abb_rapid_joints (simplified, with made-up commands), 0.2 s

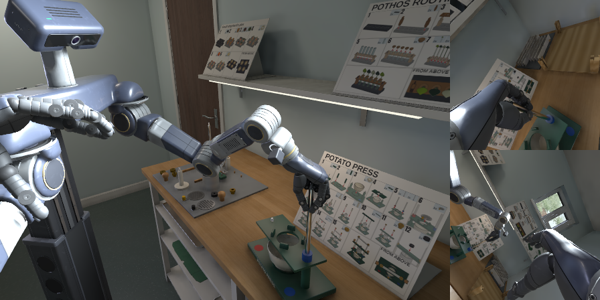R joints 81 70 -5 102 117 -102 -34, 320 -359 540, 67 23 -71, 36 73 58, 96, tips 15 -12 123, 21 106 124, 4 106 125, -13 107 122, -28 104 102. L joints -10 68 -31 61 9 -93 37, 642 -13 283, -1 1 -100, -100 -5 1, 1, tips 17 -40 124, 24 -53 125, 6 -59 125, -10 -41 59, -21 -41 54. Torso joints 709. Base. Camera 569 -629 675, -19 91 -37, 98 18 -6
T_ROB_R: MoveAbsJ [80.8,70.1,-4.5,102.4,117.5,-102.3,-33.7], v10, fine, tool0;
T_ROB_R: g_MoveTo 96.0;
T_ROB_R: Set_thumb [14.9,-12.0,123.1];
T_ROB_R: Set_index [21.1,105.6,124.2];
T_ROB_R: Set_middle [4.0,106.3,125.3];
T_ROB_R: Set_ring [-12.5,106.7,121.6];
T_ROB_R: Set_little [-28.1,104.4,102.2];
T_ROB_L: MoveAbsJ [-10.0,68.5,-31.4,60.8,9.3,-93.0,37.2], v10, fine, tool0;
T_ROB_L: g_MoveTo 1.2;
T_ROB_L: Set_thumb [17.4,-39.8,123.8];
T_ROB_L: Set_index [24.1,-52.8,124.9];
T_ROB_L: Set_middle [6.0,-59.1,124.9];
T_ROB_L: Set_ring [-9.9,-40.6,59.4];
T_ROB_L: Set_little [-21.4,-40.9,53.8];
Set_torso [708.7];
Set_base [0.0,0.0,0.0];

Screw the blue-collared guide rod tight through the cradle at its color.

T_ROB_R: MoveAbsJ [80.7,69.9,-4.6,102.1,117.3,-102.4,-34.1], v10, fine, tool0;
T_ROB_L: MoveAbsJ [-3.8,67.6,-29.9,61.7,27.7,-85.4,6.8], v150, fine, tool0;
T_ROB_L: g_MoveTo 0.0;
T_ROB_L: Set_thumb [15.4,-51.8,119.8];
T_ROB_L: Set_index [22.9,-48.5,122.8];
T_ROB_L: Set_middle [6.0,-54.2,122.9];
T_ROB_L: Set_ring [-9.9,-41.5,57.1];
T_ROB_L: Set_little [-21.4,-41.9,51.8];
